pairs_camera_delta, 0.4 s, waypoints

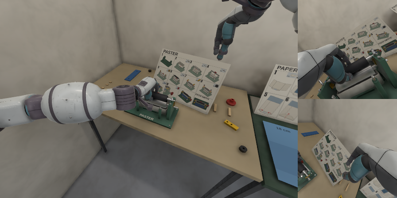R 287 -190 507, 0 76 65, 14 -65 75, 15, tips 21 33 153, 23 83 155, 9 54 93. L 20 -29 689, 23 34 91, -37 90 -24, 32, tips 22 -32 153, 34 -84 155, 8 -84 155. Base. Head 8 41. Camera 1356, 0 -75 -66

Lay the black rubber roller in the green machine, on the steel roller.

R: position x=+0 y=+0 z=+0 grip=-1 thumb thumb_x=+0 thumb_y=+0 thumb_z=+0 index index_x=+0 index_y=-1 index_z=-1 middle middle_x=+0 middle_y=+0 middle_z=+0 | L: position x=+0 y=+0 z=+0 grip=+20 thumb thumb_x=+0 thumb_y=+10 thumb_z=+0 index index_x=+0 index_y=-9 index_z=+0 middle middle_x=+1 middle_y=-10 middle_z=+0 | base forward=+0 left=+0 turn_left=+0.0
